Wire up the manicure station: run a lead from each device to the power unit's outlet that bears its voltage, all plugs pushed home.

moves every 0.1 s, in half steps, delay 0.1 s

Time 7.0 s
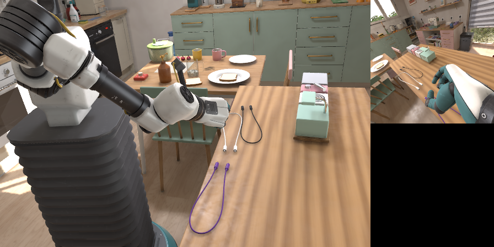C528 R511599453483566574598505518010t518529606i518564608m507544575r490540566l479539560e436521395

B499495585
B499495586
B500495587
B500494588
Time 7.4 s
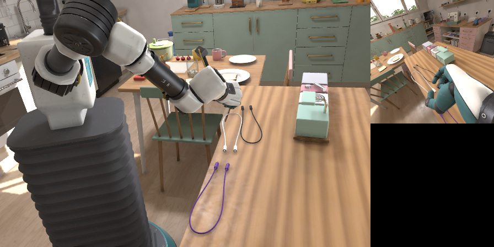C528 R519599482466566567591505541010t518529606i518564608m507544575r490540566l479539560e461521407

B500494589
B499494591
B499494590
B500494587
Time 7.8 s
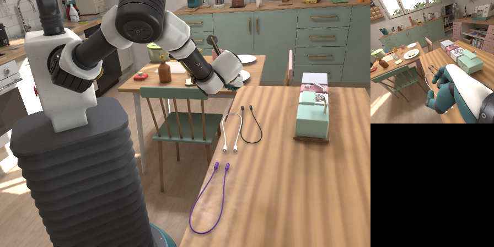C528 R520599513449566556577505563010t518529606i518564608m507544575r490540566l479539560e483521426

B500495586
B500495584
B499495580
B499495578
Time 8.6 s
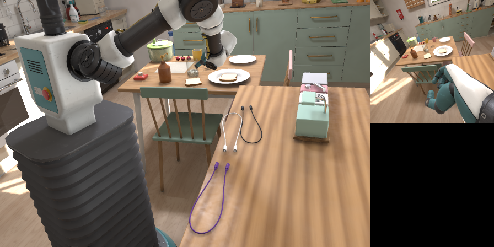C528 R502599565430566528541505591010t518529606i518564608m507544575r490540566l479539560e507521469

B500497557
B500497551
B499497545
B499497538
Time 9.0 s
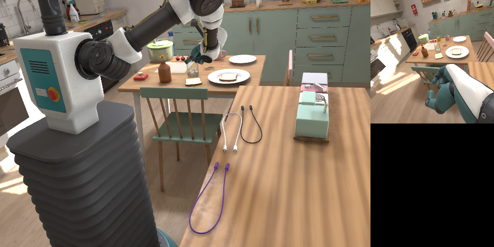C528 R491599580426566516526505596010t518529606i518564608m507544575r490540566l479539560e511521486

B499498533
B500498526
B500499519
B500499512
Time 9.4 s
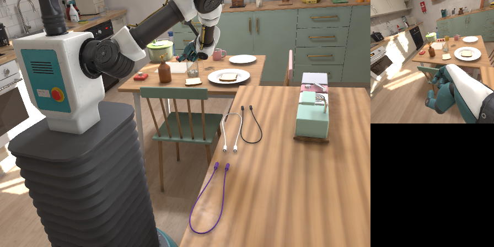C528 R483599588425566510518505598010t518529606i518564608m507544575r490540566l479539560e512521494

hold
hold
hold
hold
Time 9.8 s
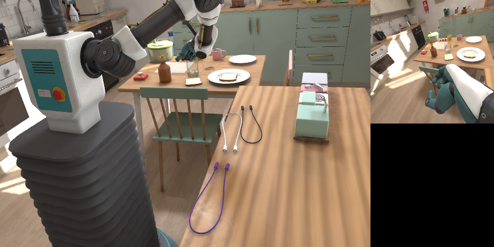C528 R482599589425566509516505599010t518529606i518564608m507544575r490540566l479539560e512521495

hold
hold
R497504500
R497514500e504520498
R496526499e507536496
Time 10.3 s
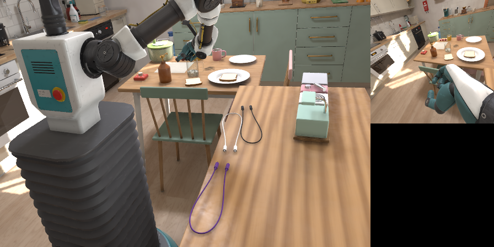C528 R482600589425566509516505599010t518529606i518564608m507544575r490540566l479539560e512521496

R496538499e511552494
R496544502500500500500e510554498
R496554502e510558504
R496552502e511560500
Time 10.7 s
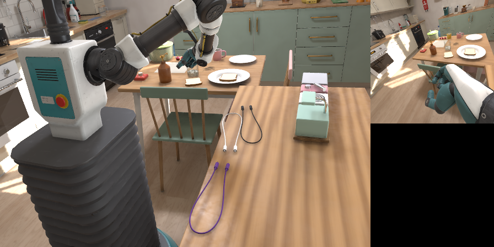C528 R482610589425566509516506598010t518529606i518564608m507544575r490540566l479539560e513531496

R497548500500500500500e514562494
R497540500e515562490
R496540499e514562491
R496542499e514562491
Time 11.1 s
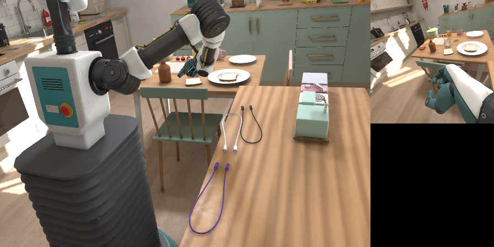C528 R482620589425566509516506598010t518529606i518564608m507544575r490540566l479539560e516543494

R497542500e514562491
R497542500e514564494
R497540500499500501500e514564491
R497538500e515566490
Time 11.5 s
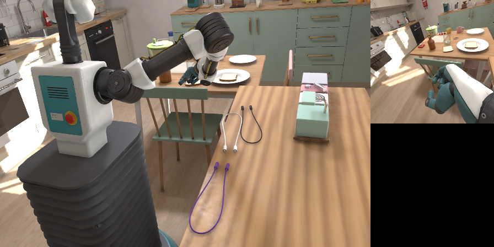C528 R482629589425565508516506598010t518529606i518564608m507544575r490540566l479539560e518555493

R497540500e515568490
R497542500e515570490
R496542499e514572488
R497538500e515572487
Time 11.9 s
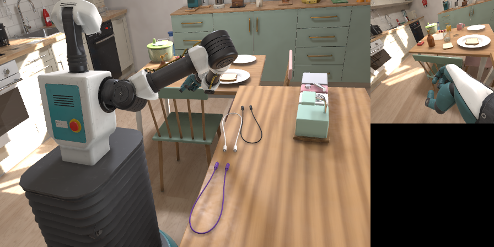C528 R482638589425565508517507598010t518529606i518564608m507544575r490540566l479539560e521568491

R496540499e514574488
R499538499e514576488
R497540497e514580485
R499536499501500499500e512582484
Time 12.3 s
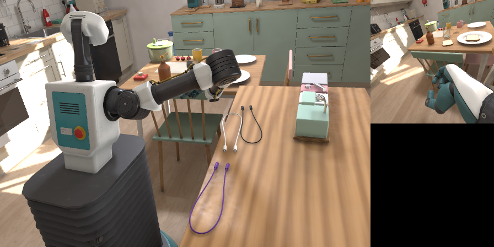C528 R482646589425565508517507598010t518529606i518564608m507544575r490540566l479539560e524583488

R497528497e511582483
R497514497e509566484
hold
hold
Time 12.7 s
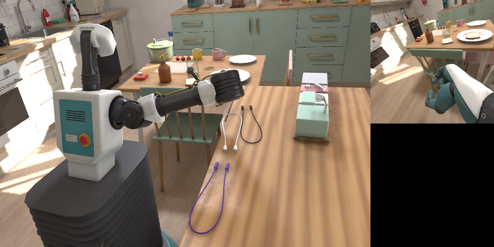C528 R482651589425566509517506598010t518529606i518564608m507544575r490540566l479539560e525595485

hold
R497500494500500500500
hold
hold
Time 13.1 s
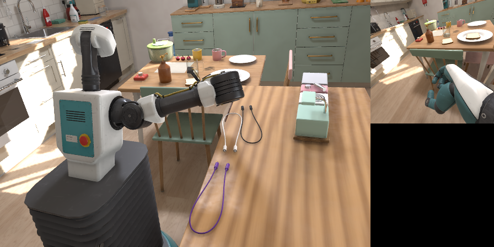C528 R482650589425566509517506598010t518529606i518564608m507544575r490540566l479539560e525595485

R503496497504490493500
R507492493508480486500
R514488488511470477500
R518488487512462473500
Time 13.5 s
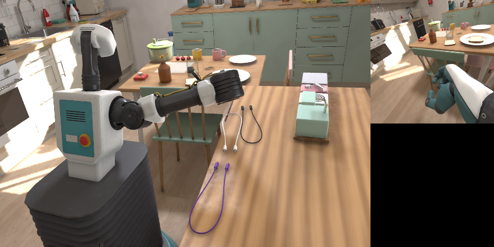C528 R484649588430571504506500600010t518529606i518564608m507544575r490540566l479539560e525593486

R522486485513454468500
R524484484516450466500
R526484484516448466500
R528484485517448467500
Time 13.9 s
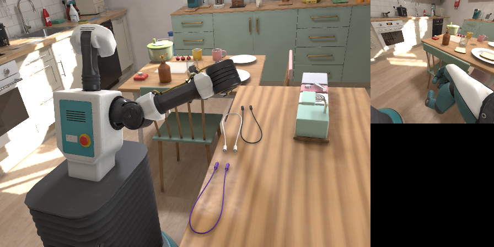C528 R490647584449586492472493596010t518529606i518564608m507544575r490540566l479539560e522585490

R528486485516448468500
R526486487515446470500
R528486488515446470500
R528488488515444470500
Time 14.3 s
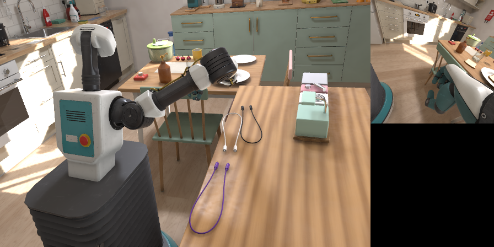C528 R497645582472595487439493579010t518529606i518564608m507544575r490540566l479539560e518577497

R529490489516444471500
R529490489515444473500
R531492491512444473500
R532492492512444473500
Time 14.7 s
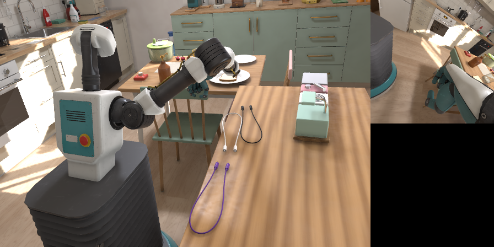C528 R504644580495599490413501549010t518529606i518564608m507544575r490540566l479539560e515571502

R534494493512442473500
R534494493511442474500
R534496493509440476500
R534496493508442477500
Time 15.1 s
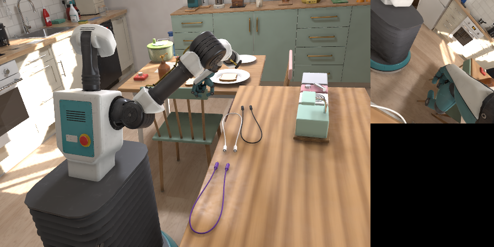C528 R512644579515599500402515513010t518529606i518564608m507544575r490540566l479539560e511568508

R537498493508440477500
R539498493506440476500
R539500493505440477500
R539502493505440477500
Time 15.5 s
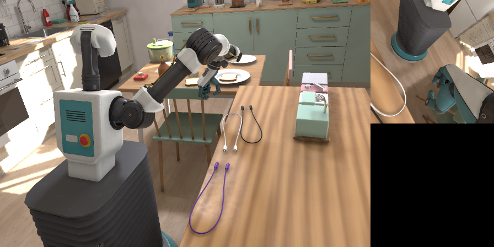C528 R520644578527595513408530475010t518529606i518564608m507544575r490540566l479539560e509565511

R539504493504440479500
R541502495502440480500
R542502496499440480500
R540504496499440480500
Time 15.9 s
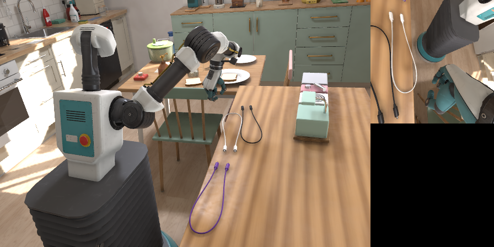C528 R529645578531591528431542441010t518529606i518564608m507544575r490540566l479539560e508564512

R540506496499440480500
R541506497497438480500
R540506499494440480500
R538506500494438480500
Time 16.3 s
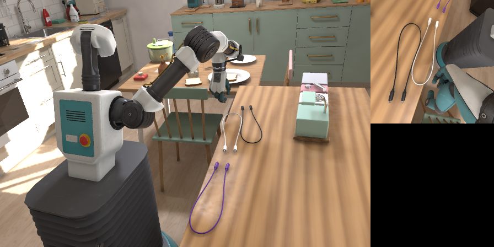C528 R538647578529588539466547418010t518529606i518564608m507544575r490540566l479539560e508564513

R537506502494440480500
R537506502492440482500
R535508503491440480500
R535510503489440479500
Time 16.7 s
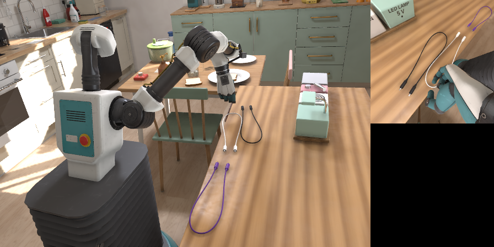C528 R545649579522587545509544411010t518529606i518564608m507544575r490540566l479539560e508564513

R534510505488442481500
R533508506488442481500
R533510506488442481500
R531510508488442481500
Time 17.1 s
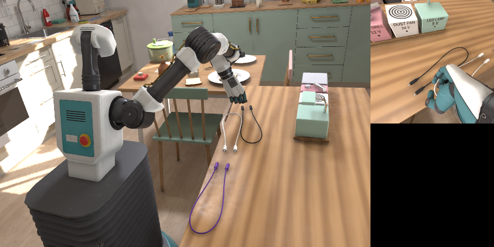C528 R552651580515588546549533420010t518529606i518564608m507544575r490540566l479539560e509566512

R530510506487442482500
R529510508485440481500
R526512508485442481500
R524512506487444479500
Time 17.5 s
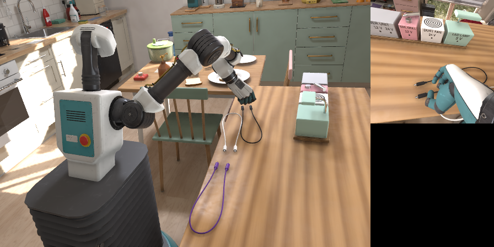C528 R558654582508591541581518444010t518529606i518564608m507544575r490540566l479539560e511568510

R521510506488450483500
R517508505490458485500
R514506505491464486500
R509506503493470487500
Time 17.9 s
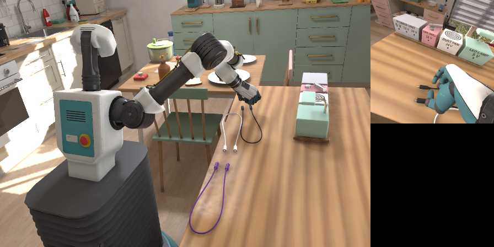C528 R562657583506593536596505471010t518529606i518564608m507544575r490540566l479539559e513570508

R506502503494478492500
R501500501497484494500
R500498500498492496500
hold
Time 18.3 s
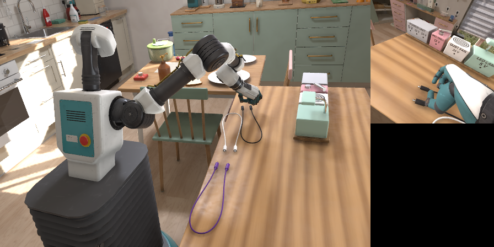C528 R563658583505594534599500483010t518529606i518564608m507544575r490540566l479539559e514571506

hold
hold
R505508510500496500500
R511520521500494500500
R512532522500492500500
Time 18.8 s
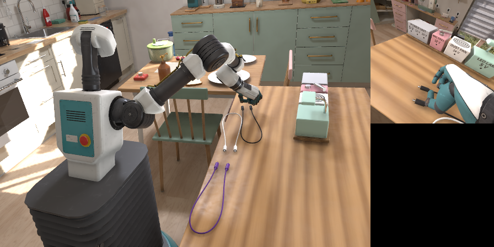C528 R564659584505594534599500484010t518529606i518564608m507544575r490540566l479539559e514572509

R509534514500494500500
R509530503500496500500
R510522498
R508516497
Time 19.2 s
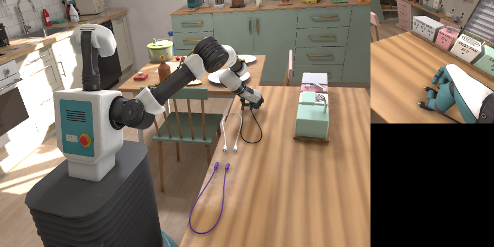C528 R567666587504594534599500488010t518529606i518564608m507544575r490540566l479539559e516575513

R504510498
R500504497
hold
hold
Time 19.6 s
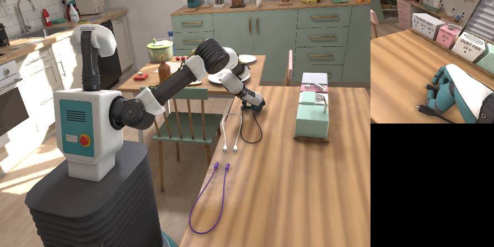C528 R568669587504594534599500488010t518529606i518564608m507544575r490540566l479539559e516576514

R497496500
hold
hold
R497498497
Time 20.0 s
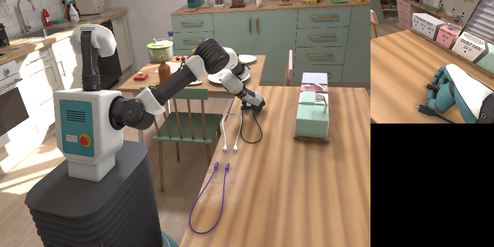C528 R568669587504594534599500488010t518529606i518564608m507544575r490540566l479539559e516576514

hold
hold
Ri499501500
Rt499505500i500495500
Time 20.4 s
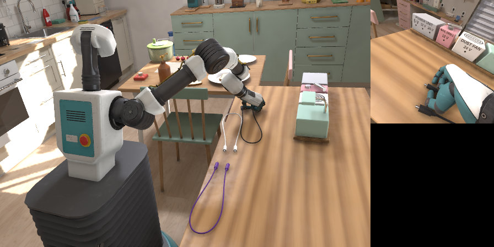C528 R568669587504594534599500488010t518529606i518564608m507544575r490540566l479539559e516576514

hold
R499496499t500504500i501495500
Rt500502500i501495500
Rt500498500i500499500
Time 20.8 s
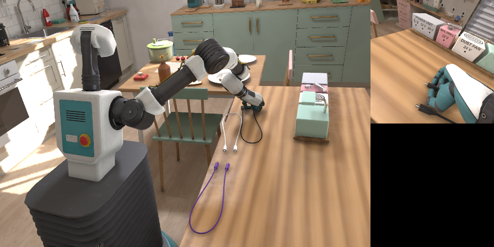C528 R568669587504594534599500488003t518533606i518559608m507544575r490540566l479539559e516576514

Rt501506496i501493495m500500498r500500498l500501499
Rt502515491i503486490m500500497r500500497l500500498
Rt502518489i503484489m500500497l500500497
Rt501512494i502488494m500500497r500500497l501500497
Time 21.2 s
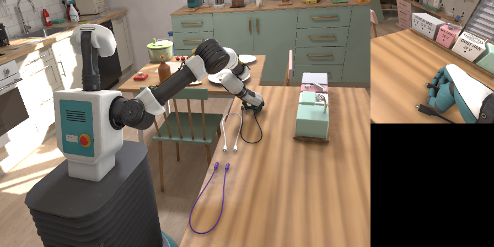C528 R568669587504594534599500488000t518535605i519557606m507544572r490540564l479539558e516576514

Rt501509496i502490496m500500497r500500497
Rt501508496i499491496m500500497r500500497l501501498
Rm500500497r500500497l500500498
Rm500500497l500500498
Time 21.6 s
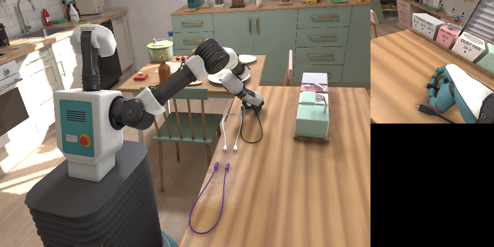C528 R568669587504594534599500488000t517535606i519557607m507544569r491540561l480540555e516576514

Rm500500497r499500497l500500498
hold
Rm500500497r500501498l500501498
hold
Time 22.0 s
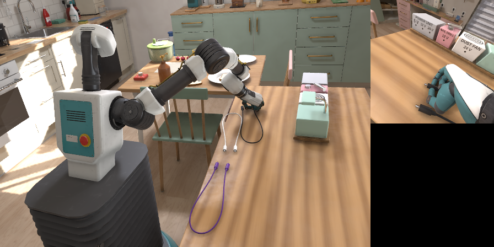C528 R568669587504594534599500488000t517535606i519557607m507544565r490540558l479540552e516576514

hold
Rt501506497i501494497m500501499
Rt500502499i500498499m500500501
R499494499t500499500i500501500
Rt500496502i500503500
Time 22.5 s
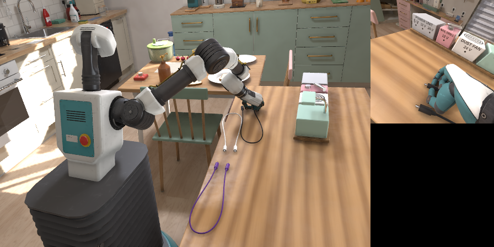C528 R568669587504594534599500488001t517535606i518558608m507544564r491541557l479540551e516576514

Rt500494501i499506499r500500501l500500501
Rt500494502i499506500m500500505r500498503l500499503
Rt500498499m500500506r500499506
Rm500500506r500500504l500499505
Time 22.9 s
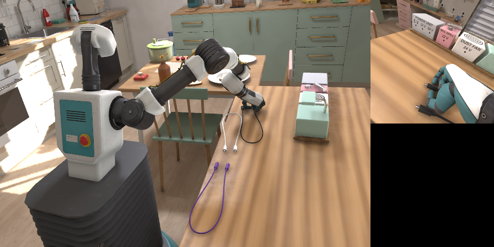C528 R568669587504594534599500488011t517528607i518564607m507544567r491540559l479540553e516576514

Rt500501499m499500505r500500503
Rr500500502l500500504
Rm500500503
Rr499500502
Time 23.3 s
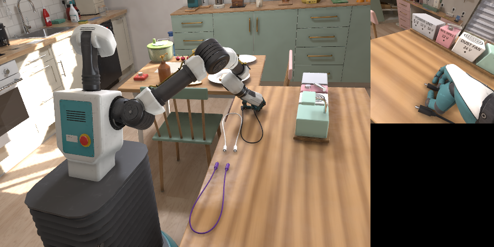C528 R568669587504594534599500488010t517529606i517565608m506543573r491540564l478539558e516576514

hold
Rl501500501
Rr500501501
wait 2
Rt500505500i501495500
hold
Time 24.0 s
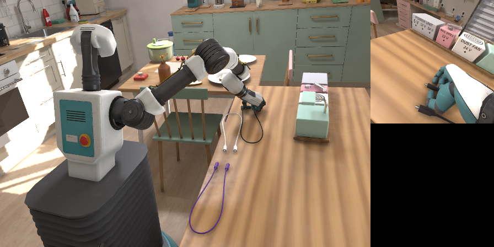C528 R568669587504594534599500488010t517529606i518565608m506543574r490540566l479539560e516576514

Ri500495500
Ri500495500
Rt500501500i500495500
Rt501501498i501496498m500500499
